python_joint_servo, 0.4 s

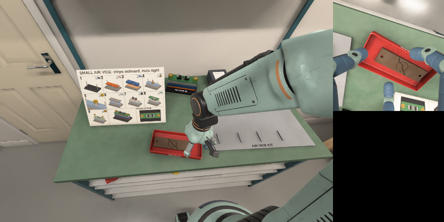R joints -14 2 139 -2 35 -61, 287 70 155, -1 0 -100, 23 97 -1, 70, tips 0 -43 147, 38 22 146, -37 22 146. Torso joints 315. Base. Head -5 52. Camera 44 203 700, 61 -5 -79, -9 -100 0
arm.servo_j([-0.241, 0.036, 2.428, -0.038, 0.609, -1.068])
arm.gripper.move(0.070)
arm.move_thumb(0.000, -0.043, 0.147)
arm.move_index(0.038, 0.022, 0.146)
arm.move_middle(-0.037, 0.022, 0.146)
torso.move(0.315)
base.move(0.000, 0.000, 0.000)
head.move(-0.089, 0.908)

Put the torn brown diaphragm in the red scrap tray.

finish()
